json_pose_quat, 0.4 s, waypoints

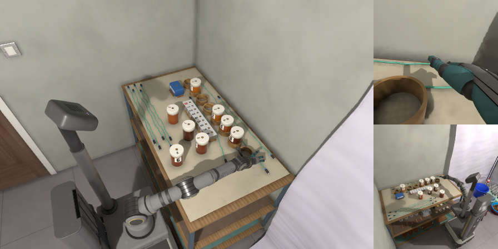R 768 45 39, 31 50 -81, 89 -45 7, 18, tips 58 74 73, 26 100 97, 4 107 103. Base. Camera 71 -501 1187, 30 61 -73, 90 -44 0
{"arm": {"position": [0.768, 0.045, 0.039], "rotation": [0.134, -0.803, -0.509, -0.279], "gripper": 0.018, "thumb": [0.058, 0.074, 0.073], "index": [0.026, 0.100, 0.097], "middle": [0.004, 0.107, 0.103]}, "base": [0.000, 0.000, 0.000]}

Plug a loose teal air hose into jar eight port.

{"arm": {"position": [0.768, 0.046, 0.018], "gripper": 0.017, "thumb": [0.058, 0.073, 0.073]}}
